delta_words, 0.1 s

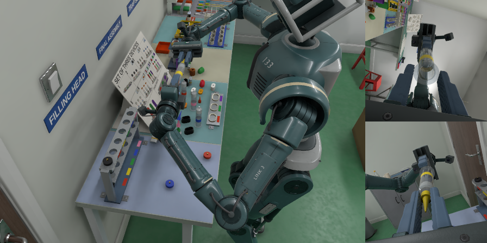R 3 624 973, -18 -2 -98, -97 15 17, 14. L -19 624 848, 18 0 98, -3 -100 1, 35. Base. Camera 991, 0 69 73, 100 0 0

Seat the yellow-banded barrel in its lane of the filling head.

R right 0 tipnear 4 ccw 1 tipright 24 close 5 L right 0 tipaway 4 tipleft 24 close 10 B500500500
